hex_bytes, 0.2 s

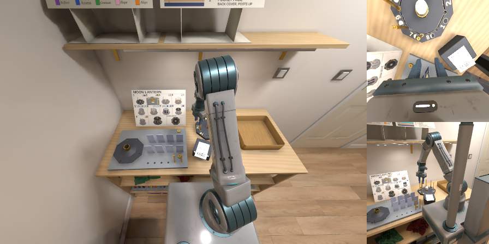R 101 623 555, 0 100 1, 53 0 -85, 34. Base. Head -1 49. Camera 811, 0 75 66, 100 0 0

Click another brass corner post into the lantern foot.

5749177B9800800800B05800800800800800
